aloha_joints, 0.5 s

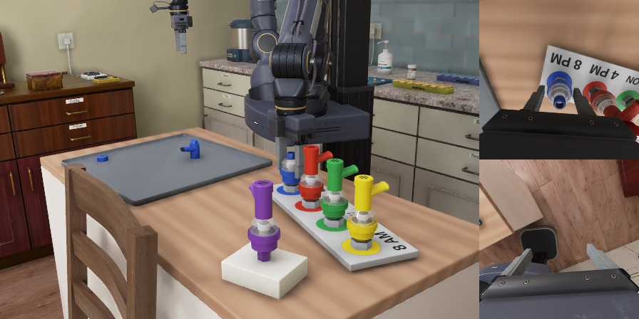R joints 11 -1 9 109 -21 73 4, 351 -294 237, 0 0 -100, 0 -100 0, 110. L joints 61 24 -1 87 -11 52 138, 263 626 66, 0 0 -100, -25 97 0, 57. Torso joints 535. Base. Camera 620 1621 421, -23 -93 -30, -97 25 -3
[1.064, 0.423, -0.023, 1.515, -0.194, 0.900, 2.409, 0.52, 0.197, -0.021, 0.158, 1.902, -0.364, 1.266, 0.074, 1.00, 0.535, 0.000, 0.000, 0.000]

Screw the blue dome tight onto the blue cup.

[1.063, 0.422, -0.024, 1.517, -0.195, 0.901, 2.410, 0.44, 0.197, -0.021, 0.158, 1.902, -0.364, 1.266, 0.074, 1.00, 0.535, 0.000, 0.000, 0.000]
